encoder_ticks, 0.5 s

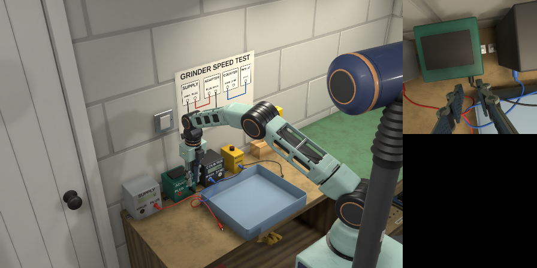R joints -15 58 -13 58 14 60 -4, 697 108 104, 8 2 -100, 12 -99 -1, 27. Torso joints 429. Base. Camera -401 815 1045, 72 -50 -49, -59 -81 -5
1872,2713,1895,2711,2202,2728,1997,27,429,0,0,2048

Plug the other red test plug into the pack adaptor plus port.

1939,2639,2021,2799,2154,2765,1500,18,430,0,0,2048
